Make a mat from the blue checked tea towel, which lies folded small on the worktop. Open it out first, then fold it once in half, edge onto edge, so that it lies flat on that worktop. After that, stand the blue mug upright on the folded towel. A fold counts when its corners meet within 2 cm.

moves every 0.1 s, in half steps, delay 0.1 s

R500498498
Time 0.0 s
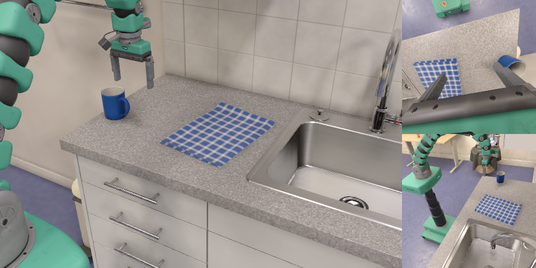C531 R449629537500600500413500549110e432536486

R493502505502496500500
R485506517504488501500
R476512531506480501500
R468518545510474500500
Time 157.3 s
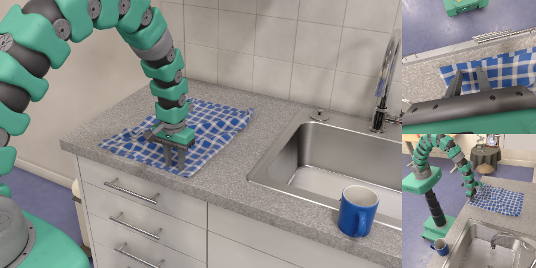C531 R480677498500600501413500549032e464558471

R505500497500500500490
R507500496
R507500496502500500490
R507500496
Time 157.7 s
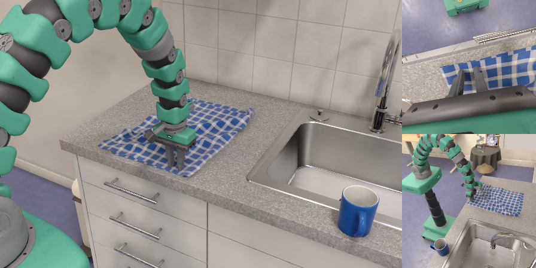C531 R481677497500600500413500549022e465558471

R507500495500500498495
R507500496
R507500496500500500495
R509500494
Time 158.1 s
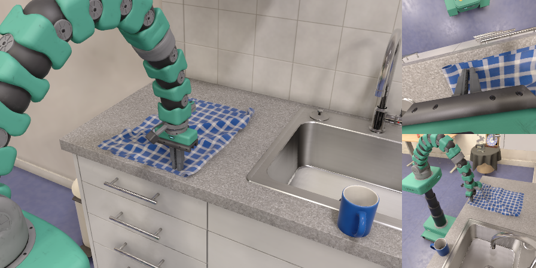C531 R482677497500600500413500549006e466558470

R507500495
hold
hold
R502500500
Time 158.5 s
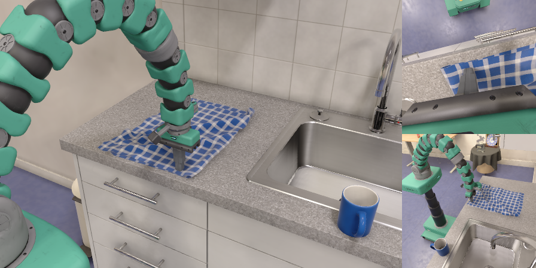C531 R483677496500600501413500549000e467558470

hold
R502498500500500500510
R506484501500500500509
R515472503500500500535
R530470508
R543480512500500498532
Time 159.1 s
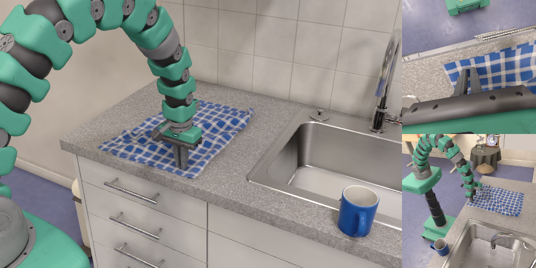C531 R485674496500600501413499549008e468557469

R535498511
R514512507
R498518502
R494516501
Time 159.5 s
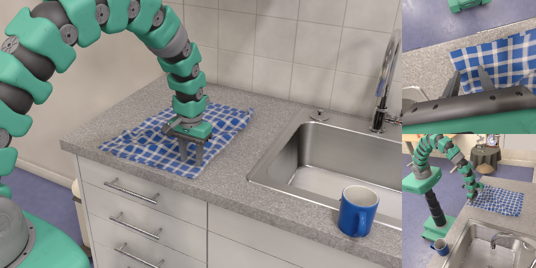C531 R492673499500600500413500549040e471558469

R492514502
R493510504
R496506501
hold
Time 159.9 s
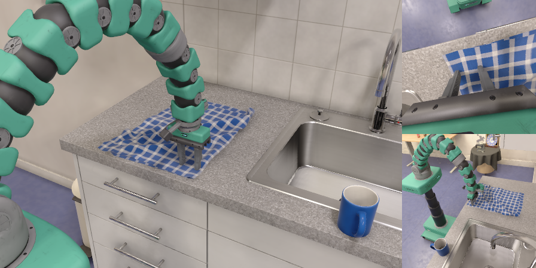C531 R490677500501600500413500549040e470561471

hold
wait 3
R498480500
R496460503500500500497
R479448516
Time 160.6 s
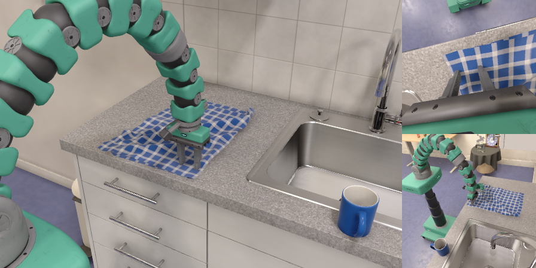C531 R490676500500600500413500549040e470560471

R458454535
R437468553
R429484563
R429492563
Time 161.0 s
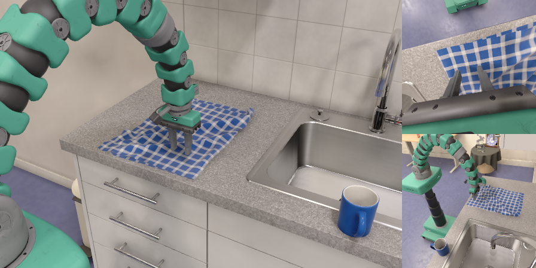C531 R482667506501600500413500549037e462553474

R438494557502500502500
R453494542
R469494529
R482496514
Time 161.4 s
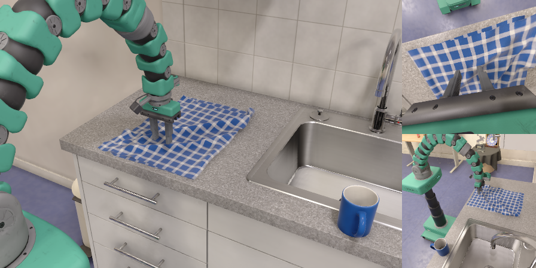C531 R469666518500600501413500549037e451554482

hold
hold
hold
R500498500500506500500
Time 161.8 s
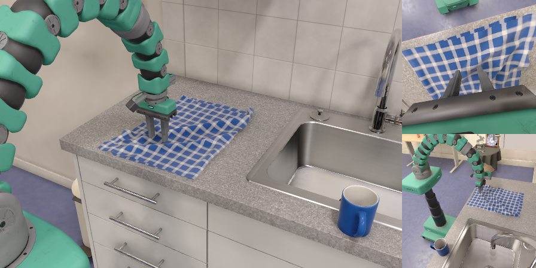C531 R467666520500600501413500549037e449554484

R500500500500514500500
R500500500500524500500
R502502500500530500503
R502502502500534500500
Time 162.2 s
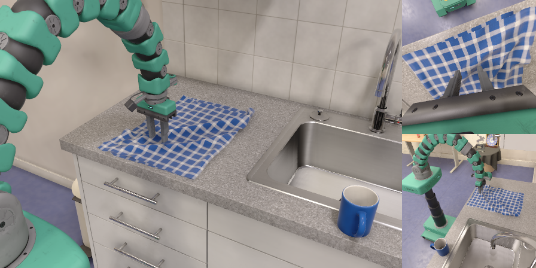C531 R467666520500600501418500558037e449554484

R500502502500534502504
R500502500500534502500
R502502500500536500500
R500502500500536500500
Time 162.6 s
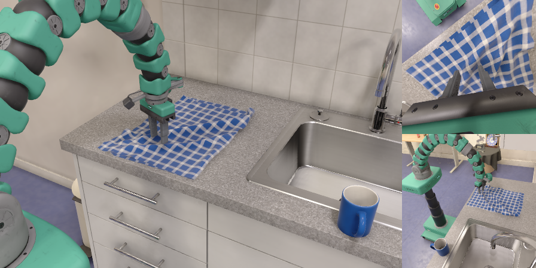C531 R467667521500600501436499577041e449555485

R500502500502536500500
R500504500502536500500
R500502502500534500504
R500502502500534500500
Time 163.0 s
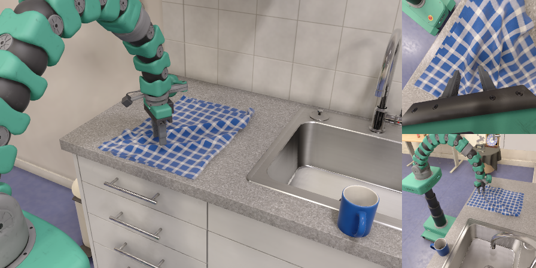C531 R467668521500600501459499591041e449556485

R500502500500534500505
R500502500500530500500
R500504500500526500500
R502514500500516500500
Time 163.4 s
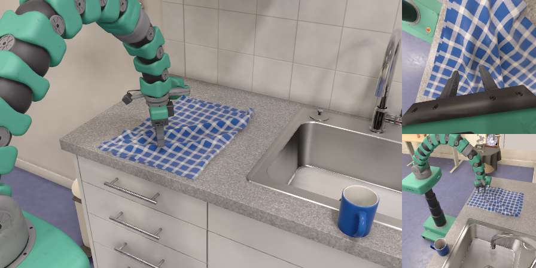C531 R468669522500600501483499598046e448557486

R502526500
R500530502
R500524500502500500489
R499510496
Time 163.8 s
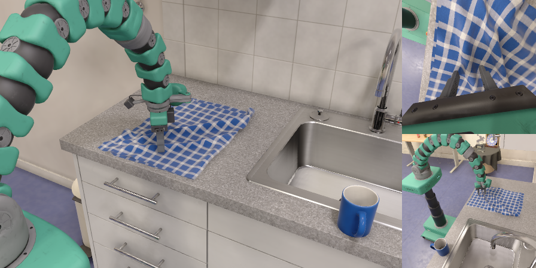C531 R468675522500600500490500599046e449561488

R500502490500500500485
R500498488500500500500
R500496488500500500490
R500496488
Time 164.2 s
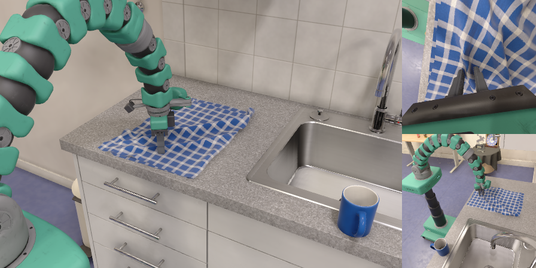C531 R468677520500600501490499599023e450562488

R500496488500500500494
R500496490500500500487
R500496490
hold
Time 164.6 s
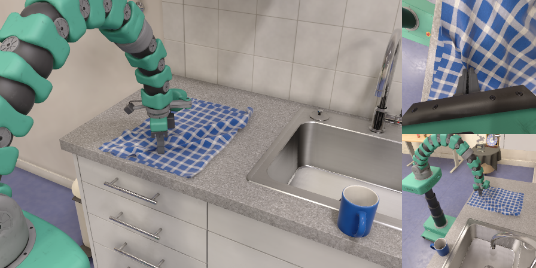C531 R468676518500600501490499599002e450561486

hold
hold
hold
R509498492
R518498486
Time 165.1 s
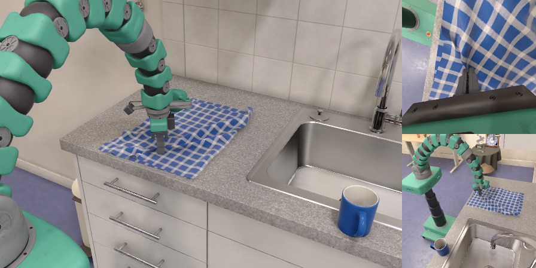C531 R468676517500600501490499599002e450561486

R523496483
R523496483
R523496483
R521498484
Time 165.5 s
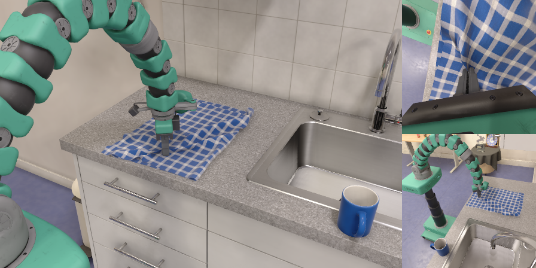C531 R473676514500600501490499599002e454561484

R520498486
R518498486
R512496489
hold
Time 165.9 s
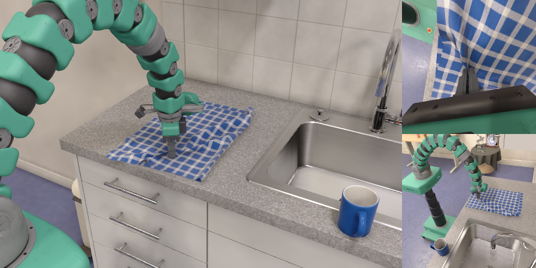C531 R477676512500600501490499599002e458561482

hold
R498498500
hold
hold
